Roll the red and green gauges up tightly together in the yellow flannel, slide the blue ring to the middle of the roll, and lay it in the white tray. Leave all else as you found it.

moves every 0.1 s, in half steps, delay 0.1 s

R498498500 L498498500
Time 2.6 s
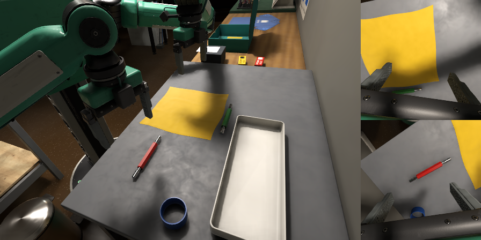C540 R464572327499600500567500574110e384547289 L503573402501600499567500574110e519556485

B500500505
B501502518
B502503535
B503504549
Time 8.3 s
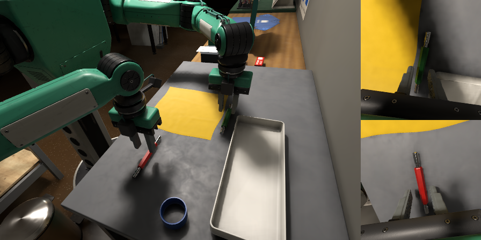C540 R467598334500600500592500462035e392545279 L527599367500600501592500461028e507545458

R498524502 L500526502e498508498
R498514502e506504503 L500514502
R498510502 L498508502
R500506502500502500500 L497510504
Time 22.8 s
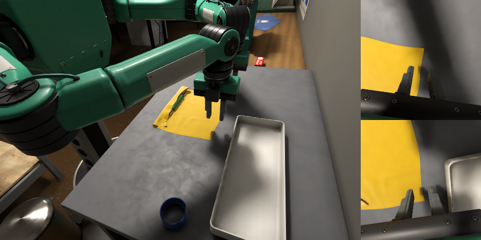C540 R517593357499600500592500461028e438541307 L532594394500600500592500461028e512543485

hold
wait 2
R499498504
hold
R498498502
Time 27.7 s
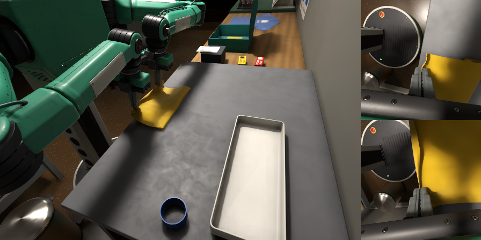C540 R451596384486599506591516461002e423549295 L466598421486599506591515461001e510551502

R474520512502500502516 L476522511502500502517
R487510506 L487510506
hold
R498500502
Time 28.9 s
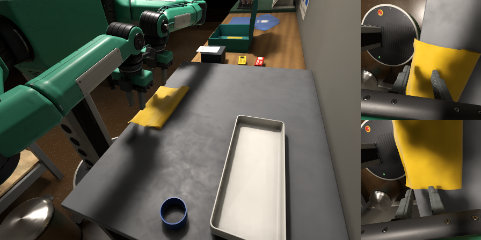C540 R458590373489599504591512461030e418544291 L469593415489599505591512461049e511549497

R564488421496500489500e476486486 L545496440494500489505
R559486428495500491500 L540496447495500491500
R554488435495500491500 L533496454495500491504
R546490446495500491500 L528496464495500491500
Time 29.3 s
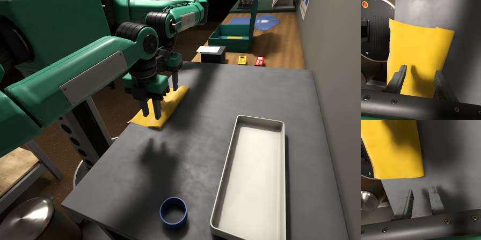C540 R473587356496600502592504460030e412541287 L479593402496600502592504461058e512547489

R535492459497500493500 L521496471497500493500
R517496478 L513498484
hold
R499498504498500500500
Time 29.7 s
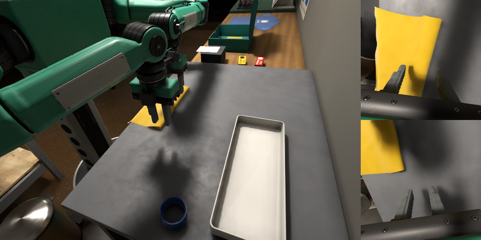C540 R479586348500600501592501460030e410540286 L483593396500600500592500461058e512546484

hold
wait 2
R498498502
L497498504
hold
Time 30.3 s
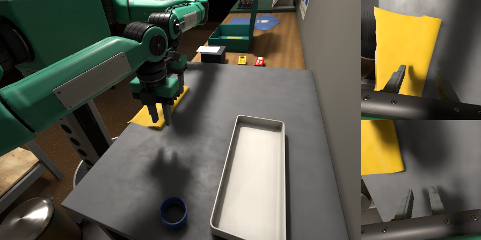C540 R479586349500600500592500460030e411540286 L483593397500600500592500461058e512546484

hold
hold
L496518499502500502497
L494536497503500507500
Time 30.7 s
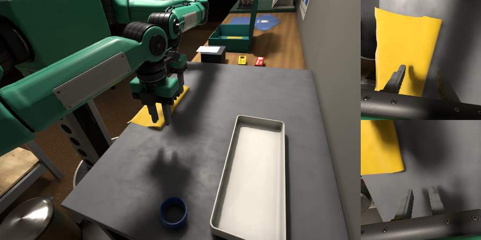C540 R479586349500600500592500460030e411540286 L483594397499600501592501461055e512547484

L497544495503500507500e497522495
L498542498501500504500e496520497
L496534499e498518502
L498524502500500500490
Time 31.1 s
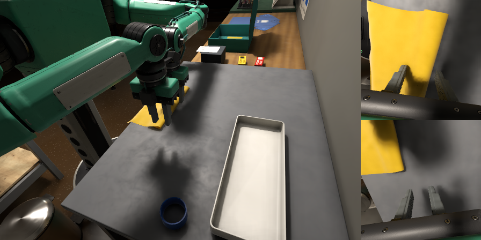C540 R479586349500600500592500460030e411540286 L482604396495600502592505461055e511552484

L500510502
L502502500500500500490
L502500500500500500490
L500498500498500500495
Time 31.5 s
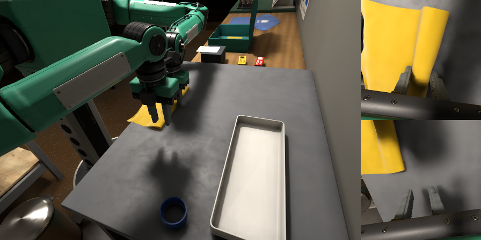C540 R479586349500600500592500460030e411540286 L483605396495600503592505461036e511552483

L500498500
L502500502500500500490
L502500500500500500490
L502500500500500500490
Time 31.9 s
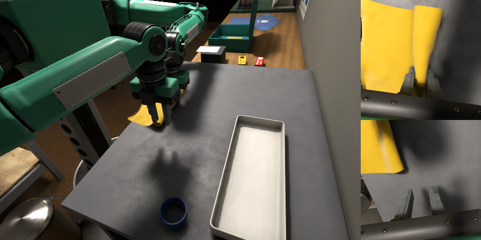C540 R479586349500600500592500460030e411540286 L483605395495600502592505461022e511553484

L502498500
hold
hold
hold
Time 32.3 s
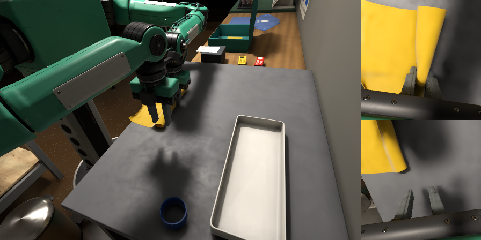C540 R479586349500600500592500460030e411540286 L484605395495600502592505461019e511552484

L502480500498500498490
L504460499
R498498502 L509442495499500496500
L517432492499500494500
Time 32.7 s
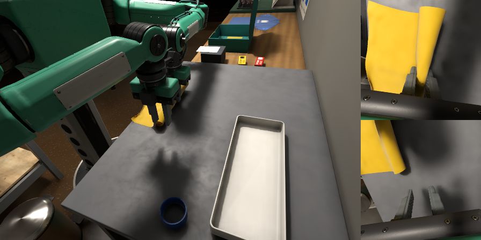C540 R479586349500600500592500460030e411540286 L485598395497600501592503461017e511549483

L537430485497500495500
L554434478
L569440470
L576446465
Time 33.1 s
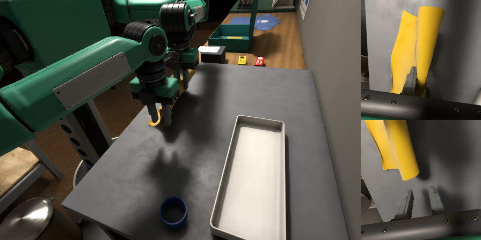C540 R479586349500600500592500460030e411540286 L497584390499600500592501461017e512541480

L578450463e498466473
L578454463e497464469
L580468463
L576490467
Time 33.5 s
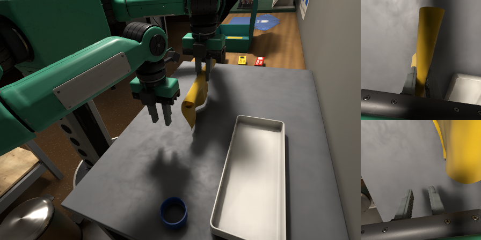C540 R479587349500600500592500460030e411540286 L515575381499600501592501461017e511534473

L534528487500500500500
L484564510
L452576525500500502500
L437570531501500504500
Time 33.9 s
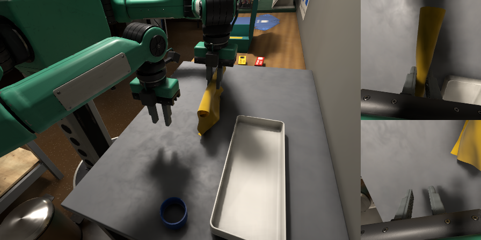C540 R479586349500600500592500460030e410540286 L515586382498600501592502461017e511540474

L432562532503500507500e500536524
L432552532503500507500
L439540529503500507500
L448532525503500507500
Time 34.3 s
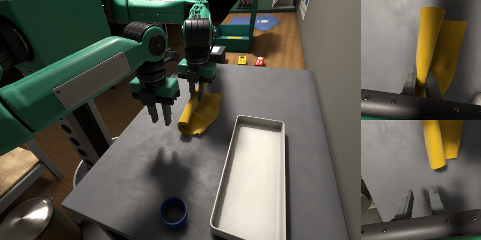C540 R479586349500600500592500460030e410540286 L502598387495600502592506461017e511546478

L459524520503500507500
L469516516503500505500
L482508509
hold
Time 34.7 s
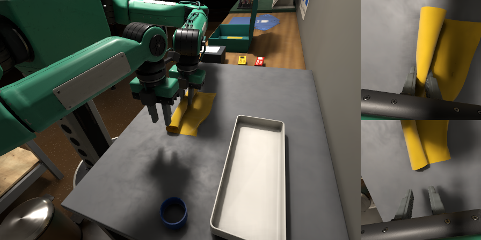C540 R479586349500600500592500460030e410540286 L494603391491599504592510461017e511551481

hold
hold
hold
hold
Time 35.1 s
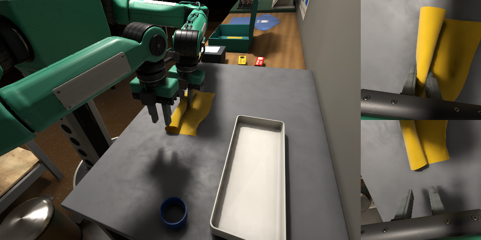C540 R479586349500600500592500460030e410540286 L494603391491599504592510461017e511551481

L498496502504500513500
L496496501509500524500
L496496501514500530500
L495496503515502535500
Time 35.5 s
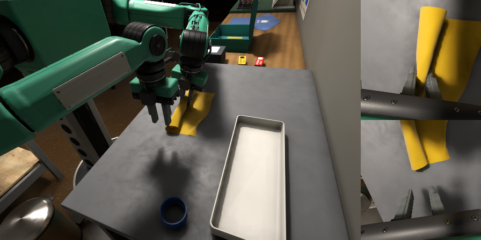C540 R479586349500600500592500460030e410540286 L494603391476596510589527462017e510553478

L495496503515502535500e494510473
L495496503514500530500e498494475
L498494502512500526500e499482478
L498494502509500522514e499482478
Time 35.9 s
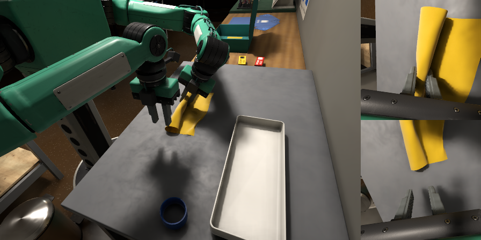C540 R479586349500600500592500460030e411540286 L493603391453586520579551466017e510553473

L496492501504500513505
L495490503501500504506
hold
hold
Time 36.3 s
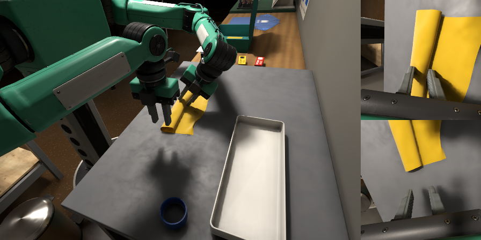C540 R479586349500600500592500460030e411540286 L493601391448583522576556467032e510551472

hold
L500496502500500498500
L509482497499500496500
R501498504 L521466495495500491500
R518502513 L535460497492500483500
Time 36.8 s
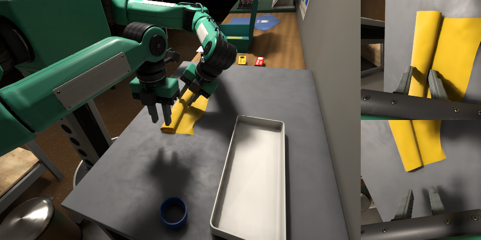C540 R479586349500600500592500460030e410540286 L494600391450584522577555467032e510550471

R537508524 L548466505488500474500
R556514533 L558482519483500465500e510464540
R567514538 L564498532482498459497e511466560
R569514541 L559504535482498459500
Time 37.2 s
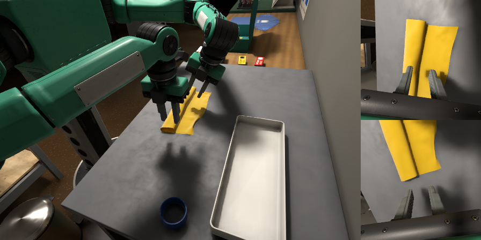C540 R487589353499600500592501460030e418541290 L504594392467593514586536463032e511543477

R565516538 L554504532483500463500
R554512532 L547498525486500470500
R541508524 L536500519489500476500
R523504511 L519500511494500485500
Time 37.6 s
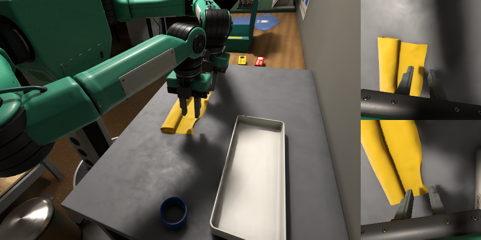C540 R501592361499600499592501460030e430543300 L516594399494600502592507461029e513539490

R506500503 L504498503
hold
hold
R488514502502500502500 L490516500502500502500
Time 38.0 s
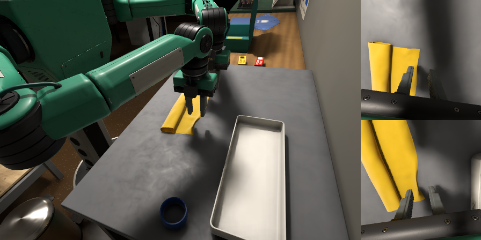C540 R504593363500600499592500460030e433543302 L519594400500600500592500461029e512538493

R479532503503500505500 L482534501501500504500
R482542501 L482544499501500504500
R486544500502500502500 L488542500501500504500
R492536499 L494536501
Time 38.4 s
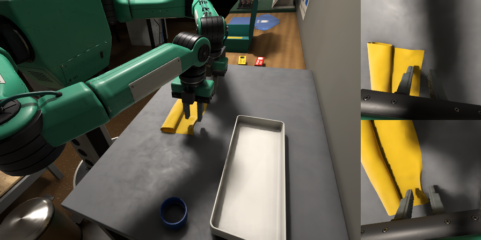C540 R501600363497600501592503461030e431548301 L516602400497600501592503461029e512543492

R496524499 L498524500
R498510502 L498510500
hold
R498504502500500502497
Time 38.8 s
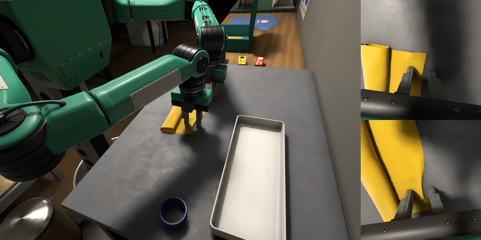C540 R500604363497600501592503461030e431549301 L516606400497600501592503461029e512545492

hold
hold
R498504502502500500500
hold
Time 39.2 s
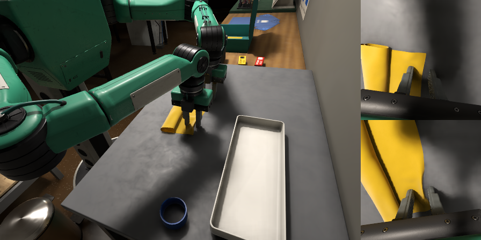C540 R501604363497600501592503460027e431549302 L516606400497600501592503461028e512545492

hold
R493504503500500502493 L493506503500500500491
R489504504500500502485 L489506504500500500483
R487504506 L485506506502500502500
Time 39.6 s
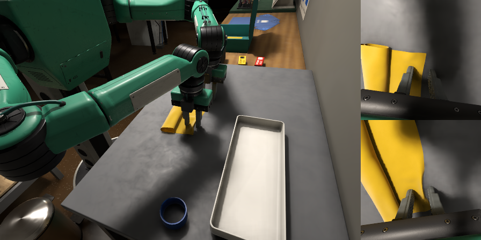C540 R500604363497600501592503460014e431549301 L515606400498600501592502461016e512545492

R489504504502500500494 L489504504502500502494
R491504503502500500494 L491504505500500502494e500498500
R494502501 L493504503
hold
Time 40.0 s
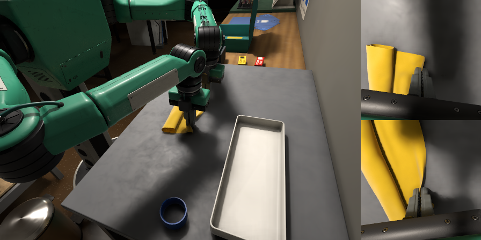C540 R499604364497600502592503460003e430549301 L514606401497600501592503461002e512544493

hold
L498502502
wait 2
R491490505497500495500 L491492505499500496500
R487478506495500491500 L487480506497500491500
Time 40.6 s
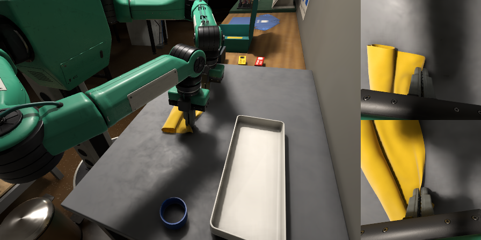C540 R498604364498600501592502460002e429549300 L513605401498600501592502461002e512544494

R483468508496500489495 L482468509496500487500
R476466509494500487500 L476464513494500487500
R470470514494500487500 L467470515494500487500
R463476517494500487500 L461478516496500487500
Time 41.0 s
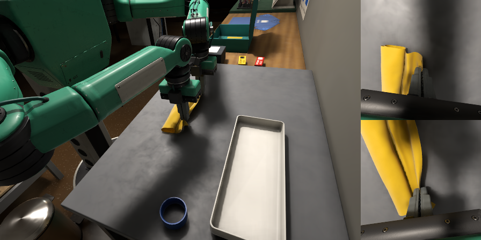C540 R493597366507600497591492460002e427546298 L508599403507600496592492461002e512540498

R459482518496500489500 L459486518496500487500
R457490518496500489500 L459492520496500489500
R457498520496500489500 L457500520496500489500
R459506520496500489500 L459506520496500489500
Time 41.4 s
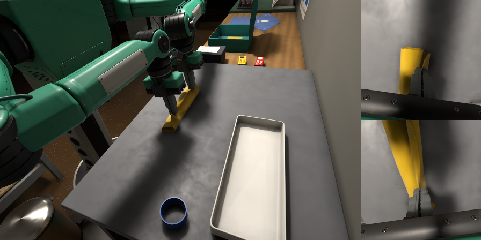C540 R485595369515599494591483461002e425545296 L500597407515599493591483461002e512539500

R463512517496500489500 L463512519496500489500
R468514513496500489500e496502497 L467516515496500489500e497506504
R474514512495500491500 L474516512497500491500e500502500
R480508511497500493515 L478512509497500493514
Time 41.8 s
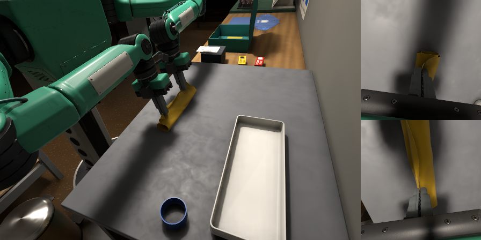C540 R478598373523597490589475462002e423546294 L492600410523597490589475462002e511541502

R487504506498500498514 L487504504
hold
hold
R498500502 L498500502
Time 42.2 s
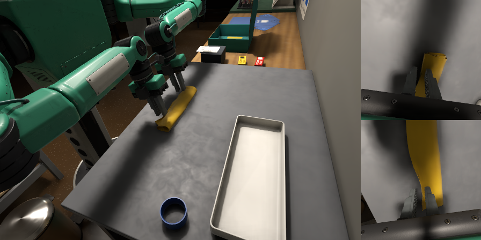C540 R476599374525596489588473462016e423547295 L490601411525596489588472462016e511541502

R489500504503500507500 L491500505503500507500
R481494507506500515507 L483498508506500513505
R478476509509500520500 L476484509509500518500
R481458505511502520516 L477470507509500524517
